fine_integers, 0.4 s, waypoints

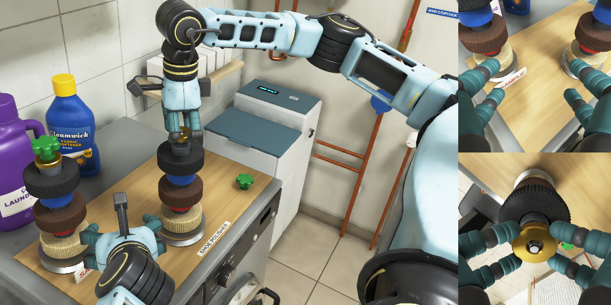R 520 -74 249, 0 0 -100, 71 -70 0, 24, tips 19 -20 109, 19 21 109, -19 21 109, -19 -21 109. L 493 120 173, 66 -56 -50, -64 -77 0, 70, tips 19 43 131, 19 -43 131, -19 -43 131, -19 43 131. Base. Camera 130 452 678, 39 -72 -57, -85 -51 7
51979,-7448,24887,28995,12092,-12,2430,1857,-1980,10893,1857,2071,10889,-1857,2059,10889,-1857,-2064,10887,49260,11978,17344,23095,-8420,13354,6958,1857,4280,13121,1857,-4298,13087,-1857,-4300,13101,-1857,4260,13096,0,0,0

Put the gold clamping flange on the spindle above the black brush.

51979,-7448,23287,29003,12094,-8,1004,1857,-1693,10767,1857,1613,10674,-1857,1681,10658,-1857,-1624,10653,49286,11931,17386,23099,-8424,13354,6940,1857,4300,13120,1857,-4269,13155,-1857,-4214,13105,-1857,4161,13112,6,42,0
